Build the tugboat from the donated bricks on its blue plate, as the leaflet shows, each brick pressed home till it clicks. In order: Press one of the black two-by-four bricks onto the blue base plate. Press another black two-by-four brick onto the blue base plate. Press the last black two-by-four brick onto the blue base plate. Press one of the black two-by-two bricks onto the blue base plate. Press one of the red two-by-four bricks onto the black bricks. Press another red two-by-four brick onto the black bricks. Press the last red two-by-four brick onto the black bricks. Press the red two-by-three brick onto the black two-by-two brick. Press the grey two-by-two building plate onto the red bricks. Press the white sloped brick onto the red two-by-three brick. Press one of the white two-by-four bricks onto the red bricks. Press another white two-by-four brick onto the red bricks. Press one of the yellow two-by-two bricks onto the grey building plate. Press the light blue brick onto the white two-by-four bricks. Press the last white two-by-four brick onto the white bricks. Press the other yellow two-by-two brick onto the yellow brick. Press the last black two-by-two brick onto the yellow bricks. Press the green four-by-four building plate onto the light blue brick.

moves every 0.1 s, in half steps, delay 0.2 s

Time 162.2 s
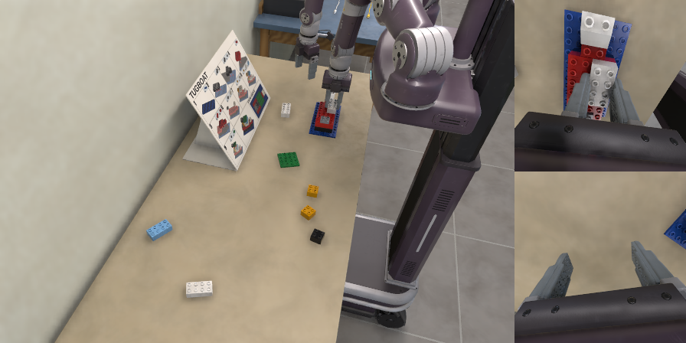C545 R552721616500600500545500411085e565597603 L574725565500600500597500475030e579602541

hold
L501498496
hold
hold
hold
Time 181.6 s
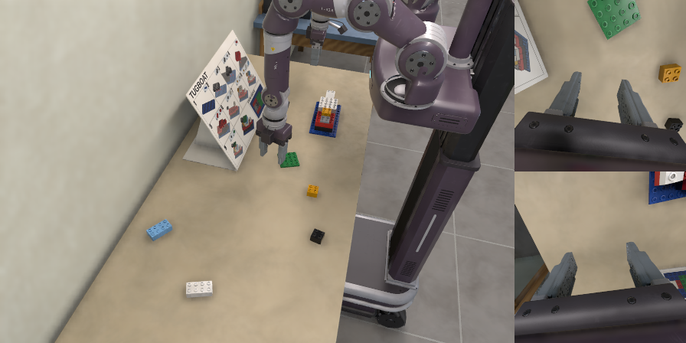C545 R562708618500600500474500403072e573583605 L515718485500600500583500444053e524591483

L433504410499512502500
L433506410499512502500
L433506413499512502500
L433508413499512502500
L433510413499512502500
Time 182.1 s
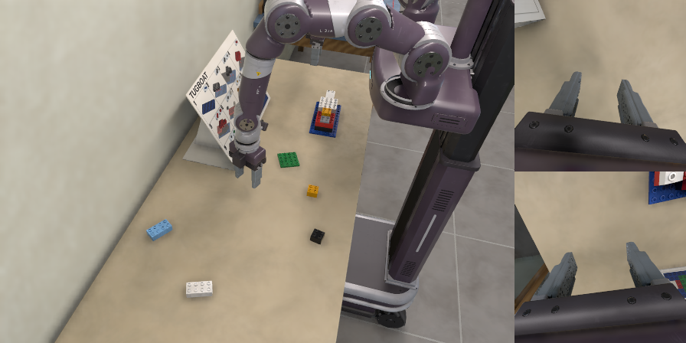C545 R562708617500600500474500403072e573583605 L496719461501600500576500435053e519596462

L435512414499512502500
L438514416499512502500
L448516430499510502500
L460516447499508502500
L476516467
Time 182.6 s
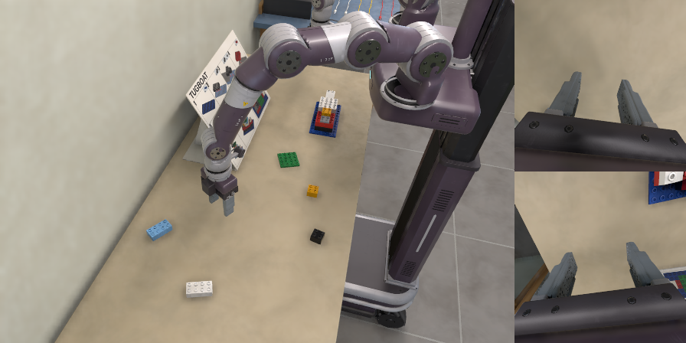C545 R562708617500600500474500403072e573583605 L479722438501600501568500427053e518608447

L488514482499502502500
L496508492
hold
hold
hold
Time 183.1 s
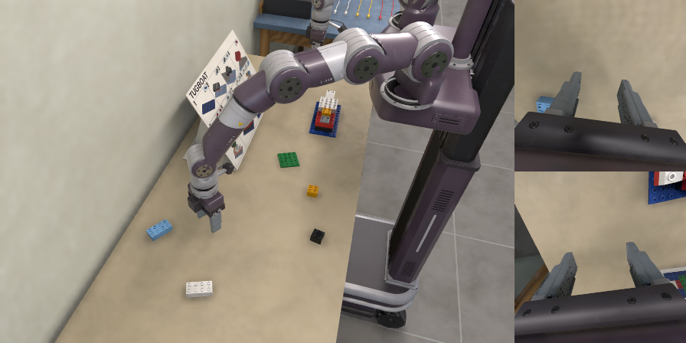C545 R562708617500600500474500403072e573583605 L472726430501600501565500424053e518618442

hold
hold
L501498503
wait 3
B503501500
B514503500
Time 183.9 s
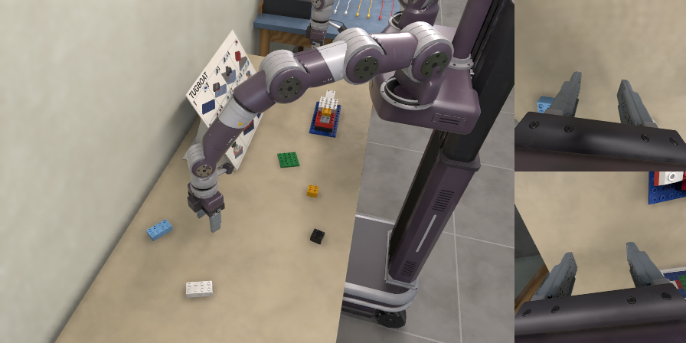C545 R562708617500600500474500403072e573583605 L472726430500600500565500424053e518618443

L500500500 B528506500
L494504501 B540510499
B548512499
B551512500
B548511500
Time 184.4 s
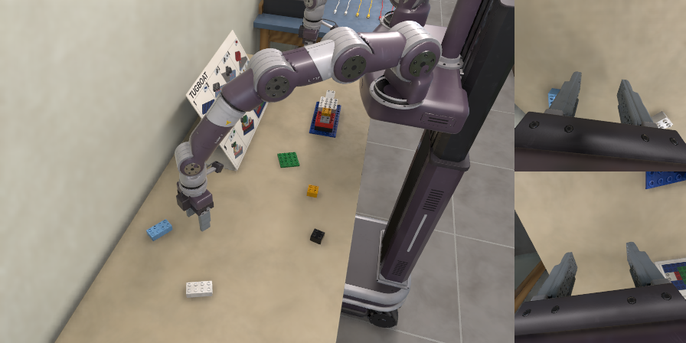C545 R552708618499600500474500403072e563583605 L462725431500600500565500424053e507618443

B540510500
R510496499499502502500 B529507500
B515503500
hold
hold
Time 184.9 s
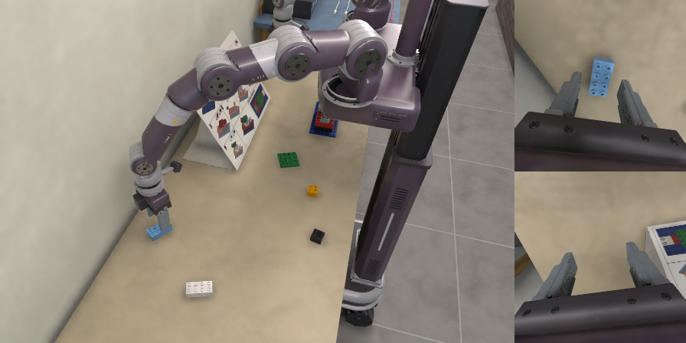C545 R527708619500600500473500404072e539583606 L437727432500600500565500424053e484617444

hold
hold
hold
hold
hold
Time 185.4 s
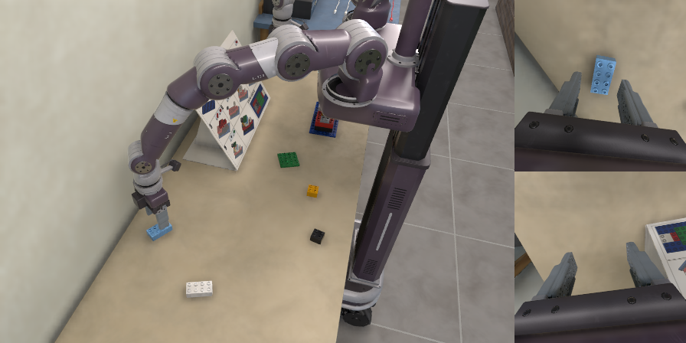C545 R527708619500600500473500404072e538583606 L437726432500600500565500424053e483618444

hold
L505502496
L504508493
L504516493
L504524493
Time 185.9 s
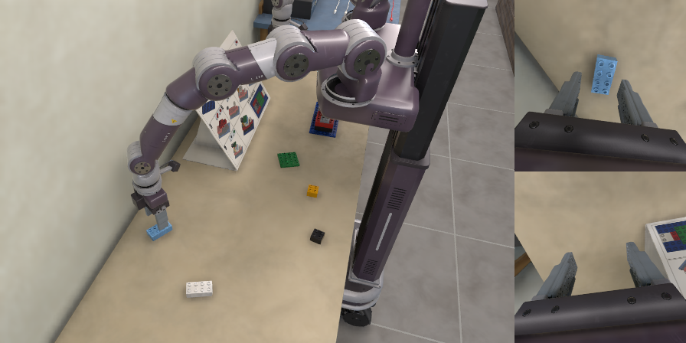C545 R526708619500600500473500404072e538583606 L437726432500600500565500424053e483618444

L505532496
L503532499
L501522498
L501510498499500502466
L502504501
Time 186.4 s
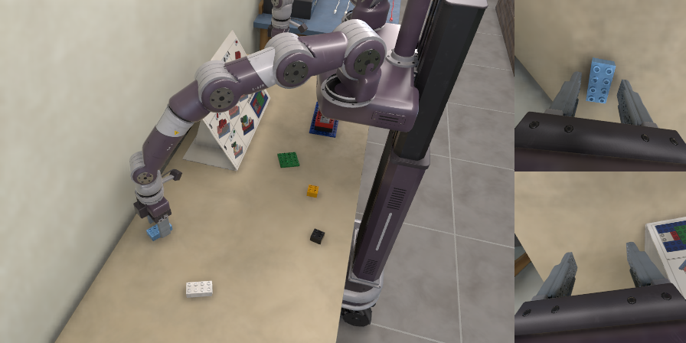C545 R526708619500600500473500404072e538583606 L437734431500600500565500424053e484626443

L502500501
hold
hold
L503484499
L503468502
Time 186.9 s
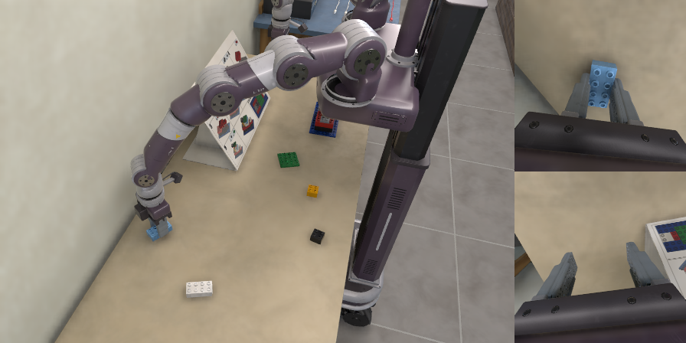C545 R526708619500600500473500404072e538583606 L437735430500600500565500424031e484628444

L511454512
L526452526
L542456549
L559466567
L568472578
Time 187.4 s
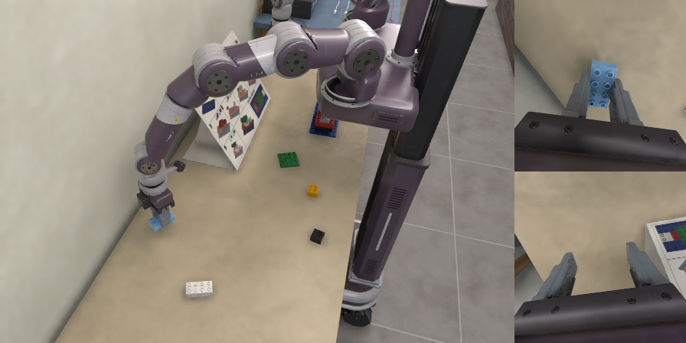C545 R526708619500600500473500404072e538583606 L440726434499600500565500424030e483616445

L570474580
L571478581
L571480581
L571480581
L571480581
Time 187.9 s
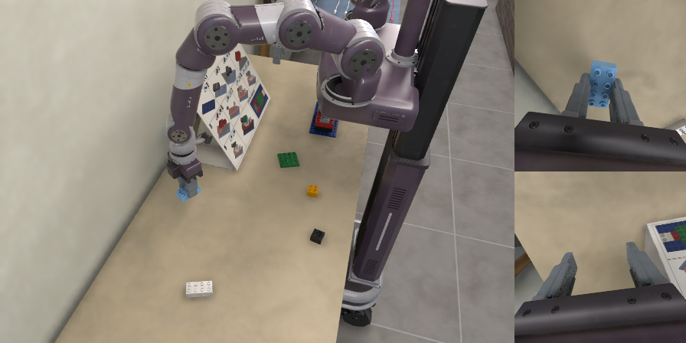C545 R526708619500600500473500404072e538583606 L458720456499600499565500424030e483598457

L573480579
L573480579
L570482580
L568484583
L561488586499506497500
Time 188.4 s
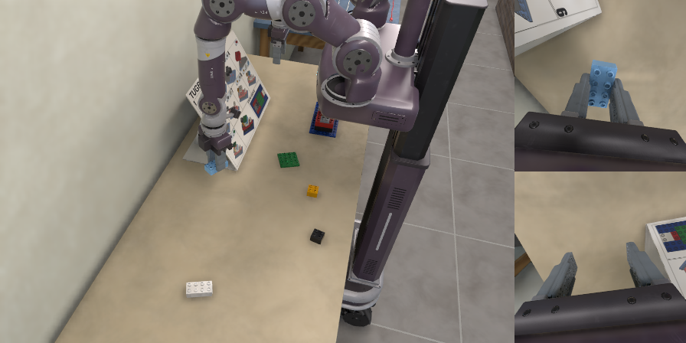C545 R526708619500600500473500404072e538583606 L479714480499600500565501424030e489588478

L557490588501516498500
L555490591501524498500
R501498498 L553492590501528498500
L555492591501530498500
L552492592502532501500
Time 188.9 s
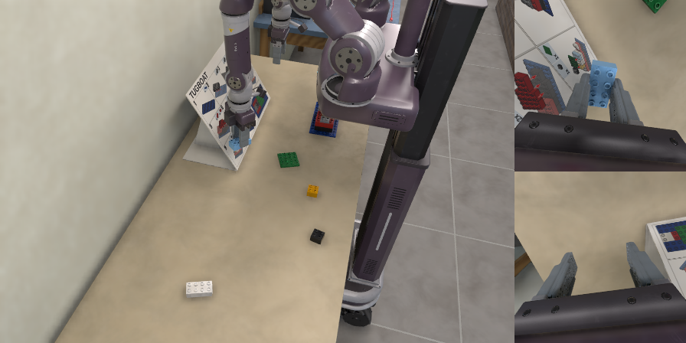C545 R526708619500600500473500404072e538583606 L493712501500600499555500416030e498586496

L552492592502532501500
L554494593501532498500
L554494593501532498500
L553494595500532500500
Re501500498 L553494595500532500500e562502558
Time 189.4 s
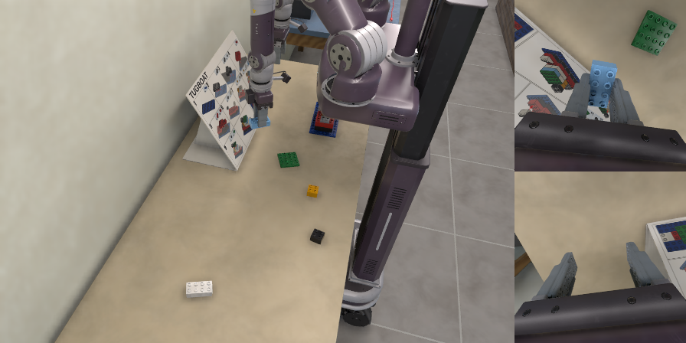C545 R526708619500600500473500404072e538583606 L509711525500600500528500404030e513585517

L556496592500532500500
L559498592503532499500
L558500591503532499500
L556500590501530498500
L553500583501528498500
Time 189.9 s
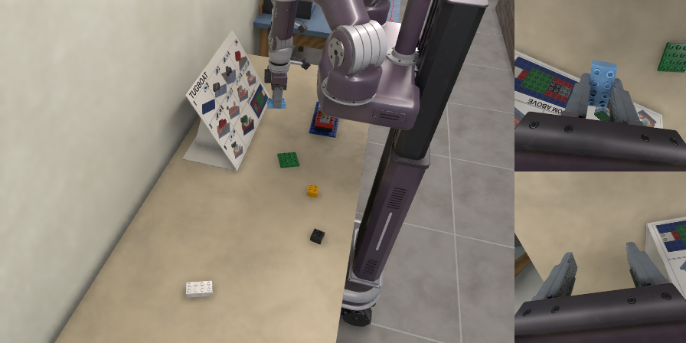C545 R526708619500600500473500404072e538583606 L523710551499600500499500400030e530586531

L546504569501524498500
L536506555501520498500
L523508537503514499500
L516508520503508499500
hold
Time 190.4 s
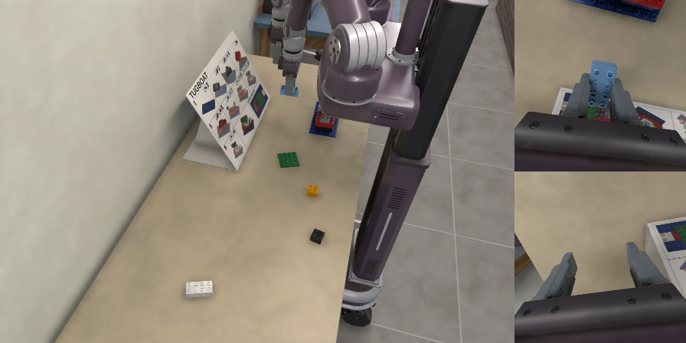C545 R526708619500600500473500404072e538583606 L535712570500600499477499403030e542592538

hold
L501498498
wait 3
L501498496
hold
hold
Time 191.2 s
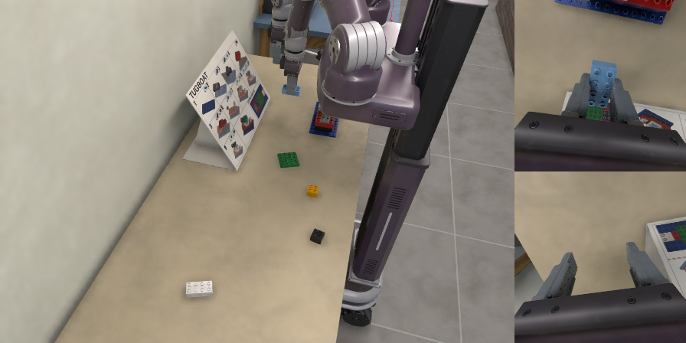C545 R526708619500600500473500404072e538583606 L536713571500600500475500403030e543594539

hold
B496499500
B485496500
B470493500
B457490501
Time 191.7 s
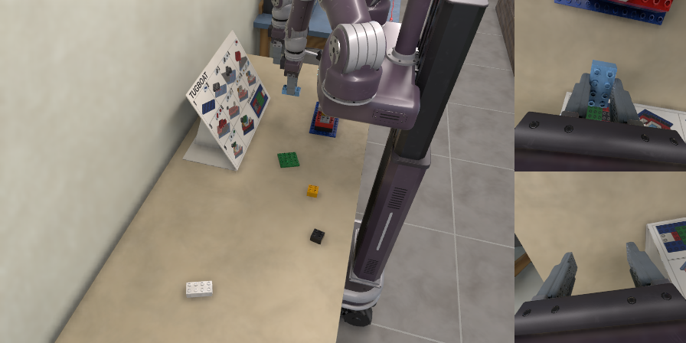C545 R527708619500600500473500404072e539583606 L537713571501600500475500403030e544594539

B449488501
B447487500
B452488500
B462490500
B476494500
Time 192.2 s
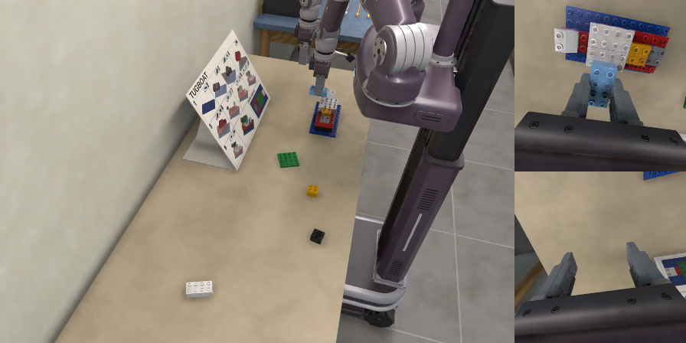C545 R554708618499600500473499404072e562583605 L564712570500600500475500403030e567594538

hold
hold
hold
hold
L506498499
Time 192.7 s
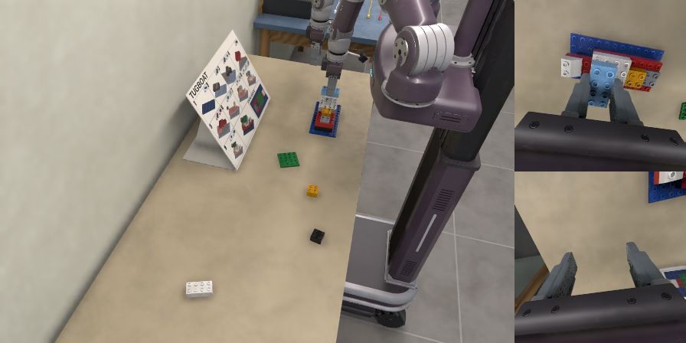C545 R561708618500600500473500404072e573583605 L571713570500600500475500403030e578594538

hold
hold
hold
L499508497
L503516499
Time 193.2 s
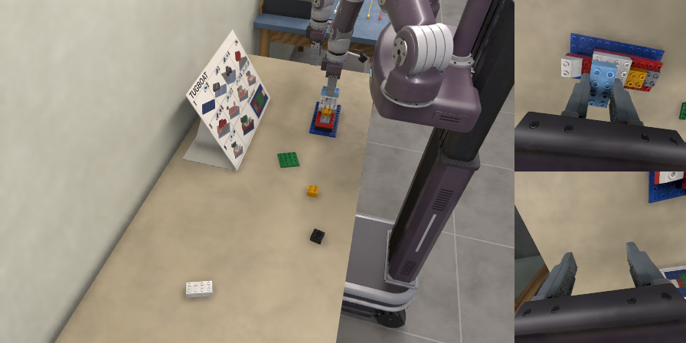C545 R562708618500600500473499404072e573583605 L571713570500600500475500403030e578594538

L503516499
L503510499
hold
hold
hold
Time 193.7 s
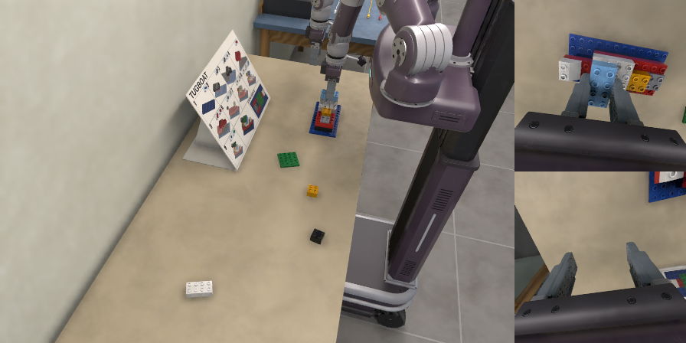C545 R561708618500600500473500404072e573583605 L571716570500600500475500403030e578597539

L501506498
L501512498
L501510498
L501506498
L502504497
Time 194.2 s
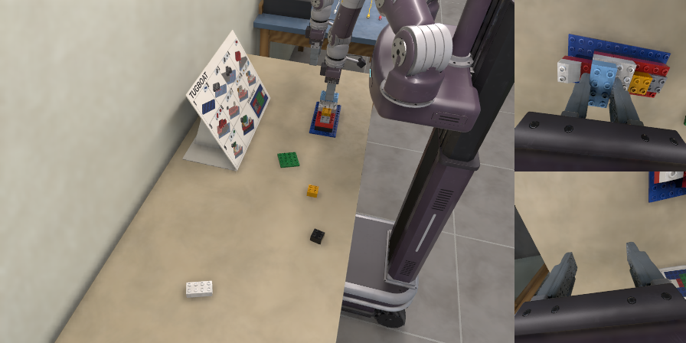C545 R561708618500600500473500404072e573583605 L571718570500600500475500403030e578598539

hold
hold
L502498497
L502496497
hold
hold
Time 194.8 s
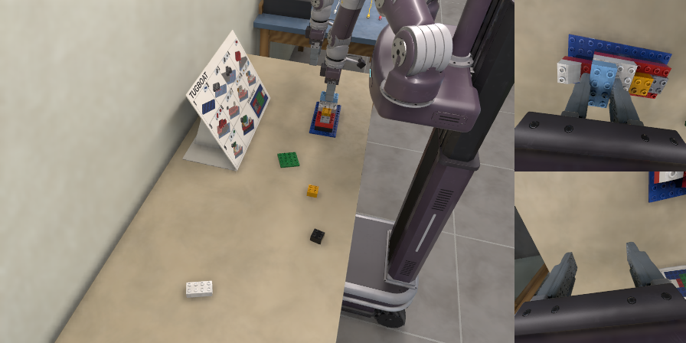C545 R561708618500600500473500404072e573583605 L571718570500600500475500403030e578599539

L502500497
L502502497
L501502498
L501502498
hold
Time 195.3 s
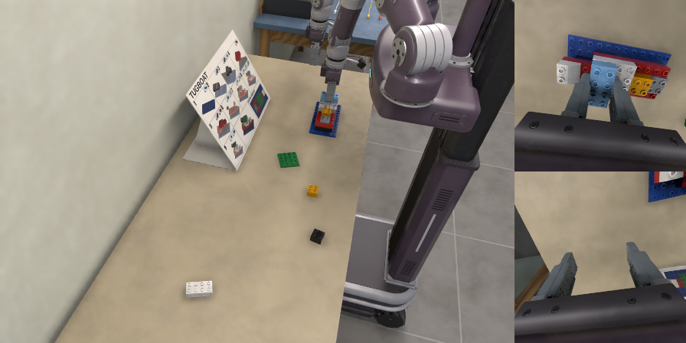C545 R561708618500600500473500404072e573583605 L572719570500600500475500403030e578599539

hold
L501506498
L501512498
L501516498
L501520498
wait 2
